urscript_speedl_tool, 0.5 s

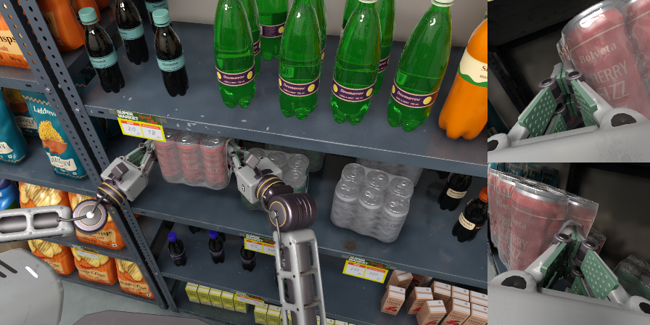R -70 669 642, -53 12 84, 85 7 53, 0. L -252 674 688, 56 -15 81, 83 10 -55, 0. Camera 1658, -5 74 67, 100 6 0

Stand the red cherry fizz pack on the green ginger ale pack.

speedl(in_tool([0.014, 0.022, -0.013, 0.00, 0.06, -0.07]), a=5) # right
rq_move(255) # right
speedl(in_tool([0.014, 0.019, 0.017, 0.02, 0.09, 0.03]), a=5) # left
rq_move(255) # left
